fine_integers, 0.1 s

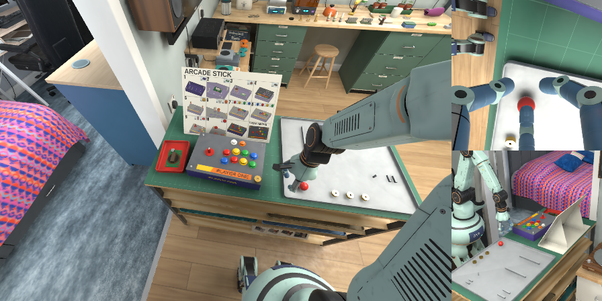R 338 13 86, 1 1 -100, 96 -30 0, 34, tips 0 -25 146, 22 12 146, -22 13 146. Base. Camera 43 220 673, 56 7 -83, 13 -99 0
33842,1269,8626,-25256,-18606,-153,3392,0,-2479,14637,2160,1238,14620,-2186,1250,14642,0,0,0

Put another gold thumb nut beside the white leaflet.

33928,-3954,7829,-23228,-21182,-55,3421,0,-2502,14645,2169,1253,14615,-2170,1234,14642,-1,-1,0
